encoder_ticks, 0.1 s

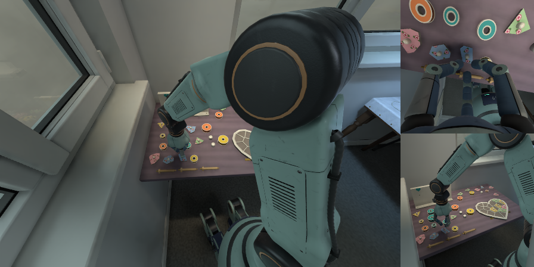R joints -21 15 113 -7 41 149, 388 156 73, 1 0 -100, -54 -84 0, 18, tips 0 -17 147, 15 9 146, -15 8 147. Torso joints 150. Base. Camera 53 184 632, 57 -21 -79, -35 -94 0
1804,2214,3337,1973,2519,3741,18,0,-17,147,15,9,146,-15,8,147,150,0,0,2048

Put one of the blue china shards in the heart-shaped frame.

1804,2218,3339,1976,2510,3739,18,0,-17,147,15,9,146,-15,9,147,150,0,0,2048
